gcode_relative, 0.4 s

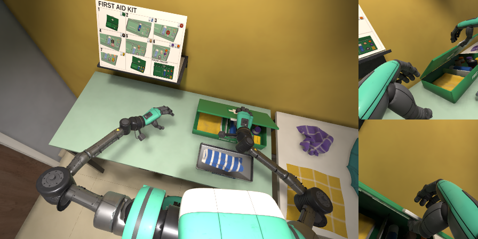R 602 -88 213, 58 1 -81, 81 1 58, 38, tips 15 20 124, 21 73 125, 4 73 125, -13 74 121, -27 76 109. L 489 265 194, 29 -58 -77, -75 36 -55, 73, tips 15 -2 125, 21 -90 125, 4 -90 125, -13 -92 122, -28 -92 108. Base. Camera 60 136 1019, 48 7 -87, 24 -97 5

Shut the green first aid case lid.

T1 G91 G1 X-19.2 Y-0.2 Z-24.3 A0.0 B-0.6 C0.0 S37.2
T2 G91 G1 X0.0 Y0.0 Z0.0 A0.0 B0.0 C0.0 S72.8
